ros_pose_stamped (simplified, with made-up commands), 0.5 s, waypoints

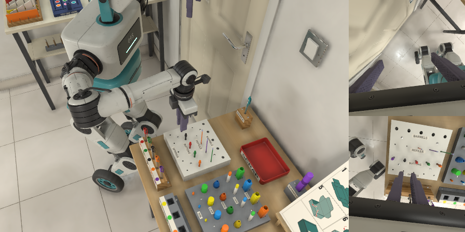R 435 -223 129, -1 0 -100, 66 -75 -1, 19. L 316 306 285, 0 0 -100, 0 -100 0, 128. Base. Camera 618 -839 988, -20 59 -78, 95 33 0
right_pose: {position: {x: 0.4354, y: -0.2227, z: 0.1285}, orientation: {x: -0.936, y: -0.351, z: 0.006, w: 0.001}}
right_gripper: {position: 0.0194}
left_pose: {position: {x: 0.3161, y: 0.3064, z: 0.2848}, orientation: {x: -1.000, y: 0.000, z: -0.001, w: 0.001}}
left_gripper: {position: 0.1280}
base: {forward: 0.0000, left: 0.0000, turn_left: 0.000}

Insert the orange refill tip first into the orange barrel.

right_pose: {position: {x: 0.5103, y: -0.1980, z: 0.1018}, orientation: {x: -0.936, y: -0.351, z: -0.001, w: 0.000}}
left_pose: {position: {x: 0.3161, y: 0.3065, z: 0.2846}, orientation: {x: -1.000, y: 0.000, z: 0.000, w: 0.000}}
base: {forward: 0.0000, left: 0.0001, turn_left: 0.000}
